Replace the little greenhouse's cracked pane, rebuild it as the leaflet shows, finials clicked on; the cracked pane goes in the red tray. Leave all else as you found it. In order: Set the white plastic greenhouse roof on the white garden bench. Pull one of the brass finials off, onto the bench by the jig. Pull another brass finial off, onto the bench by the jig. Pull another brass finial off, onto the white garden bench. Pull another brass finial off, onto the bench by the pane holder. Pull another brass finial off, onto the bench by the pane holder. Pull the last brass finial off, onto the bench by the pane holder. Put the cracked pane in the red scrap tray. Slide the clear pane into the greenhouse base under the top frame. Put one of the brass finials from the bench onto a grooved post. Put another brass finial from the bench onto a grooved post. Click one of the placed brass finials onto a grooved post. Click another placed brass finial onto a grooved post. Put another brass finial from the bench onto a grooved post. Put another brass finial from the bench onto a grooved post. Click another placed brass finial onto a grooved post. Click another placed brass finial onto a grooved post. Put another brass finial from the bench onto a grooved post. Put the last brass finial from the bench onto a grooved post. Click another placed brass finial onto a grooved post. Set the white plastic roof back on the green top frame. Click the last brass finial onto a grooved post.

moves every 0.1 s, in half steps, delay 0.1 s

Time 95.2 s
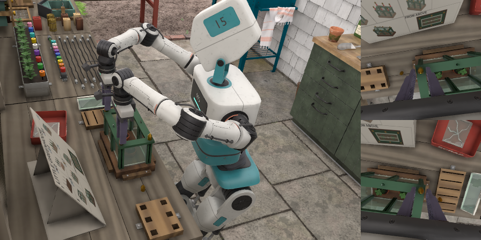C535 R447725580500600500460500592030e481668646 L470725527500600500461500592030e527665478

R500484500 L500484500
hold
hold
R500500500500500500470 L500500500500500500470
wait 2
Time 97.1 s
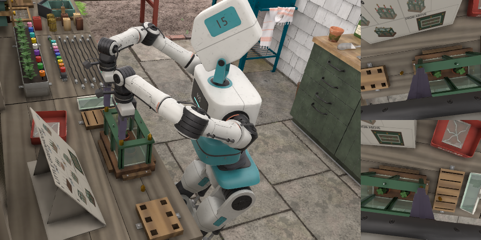C535 R448724580499600499460500592000e482667646 L470724527498600500460499592000e527663478

hold
hold
hold
R497510500e501496493 L501510499
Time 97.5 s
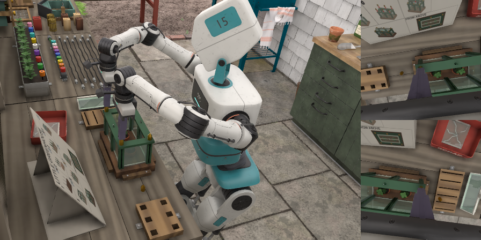C535 R447724580498600499460500592000e482668647 L470724527498600500460499592000e528663478

R500490503504500496534 L503490497500500494534
R502476516 L514476488
R509468531 L528468477
R516482555 L548482463
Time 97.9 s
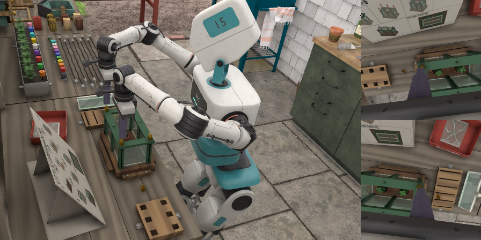C535 R447721582500600501460499592000e483666646 L472721525500600500460500592000e528663478

R519502575 L563504447
R521514587 L568524441e563514433
R522522589 L570538442e564520437
R520542583 L559558451
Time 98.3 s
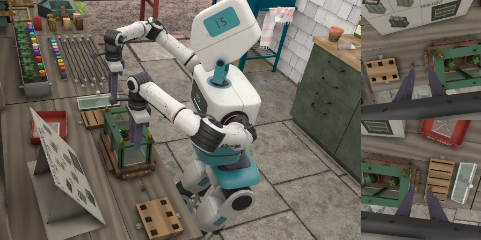C535 R452722599499600500460500592034e486667662 L486723514499600500460500592034e540664466

R517560572e524532570 L545578463
R512580551e516534552 L527592478
R507590530e506536534 L513598490
R503592514e497536520 L503596494
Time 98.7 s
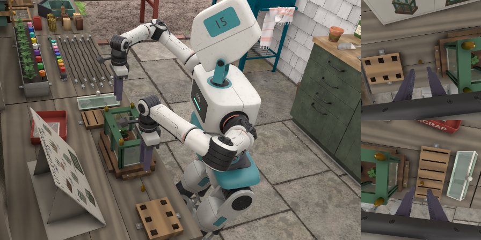C535 R455736613500600500460500592034e491674678 L495741507500600500460500592034e549672456

R500584503e493532510 L499588499
R500564500e493526504 L500568500
R500544500e496516501 L500546500
R500522500e499506501 L500522500
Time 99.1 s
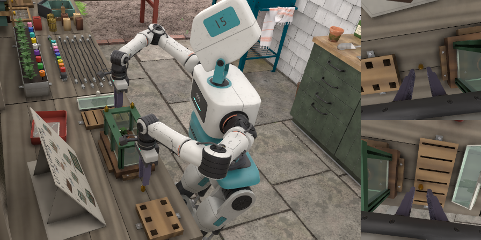C535 R455753614500600501460499592034e490681680 L495758507500600500460500592034e547679454

hold
L500500500
hold
R500504500 L500502500
R500520500 L500520500
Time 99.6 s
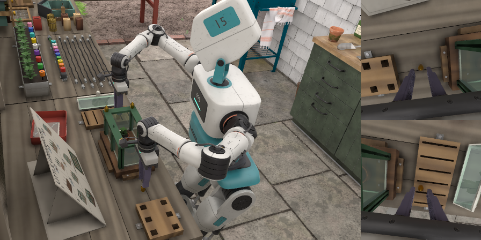C535 R455754614500600501460499592034e489682680 L495760507500600500460500592034e546680454

R500538500499498499500 L499538499500498500500
R500540500 L497540500
R500532500500500500466 L497532500500500500466
R500520500 L500520500
